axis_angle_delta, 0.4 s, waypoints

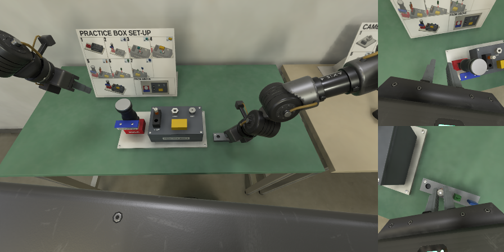R 450 -136 45, 34 24 -91, 58 -81 0, 13. L 482 401 229, 43 -13 -89, -30 -95 0, 27. Head 5 58. Camera 119 6 620, 52 4 -85, 8 -100 0

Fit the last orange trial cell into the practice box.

right position: 0.2 3.0 5.9; rotation: 0.77 -0.63 0.10 0.1; gripper: 0.0
left position: 0.0 0.0 0.0; rotation: 0.04 -0.04 -1.00 0.1
